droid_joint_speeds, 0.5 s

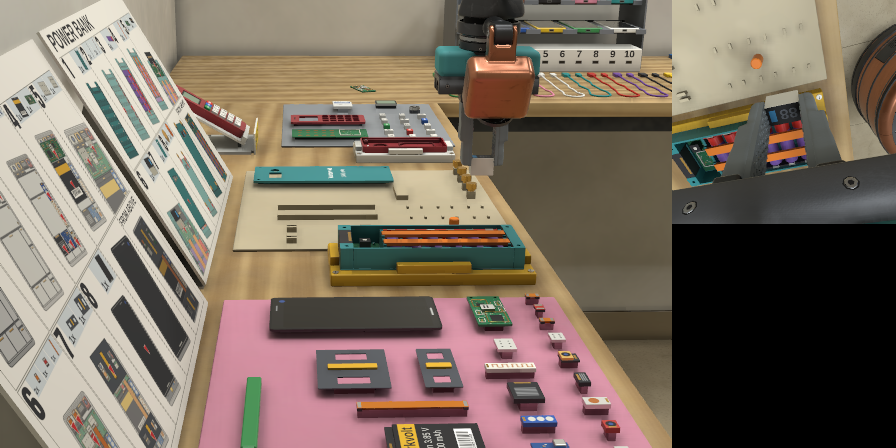R joints 27 7 95 0 78 -129, 652 -302 930, 0 0 -100, -98 -21 0, 25. Camera 606 818 1208, 18 -93 -31, -98 -19 1

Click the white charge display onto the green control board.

[-0.22, 0.10, -0.08, 0.01, -0.02, 1.73, 1.00]
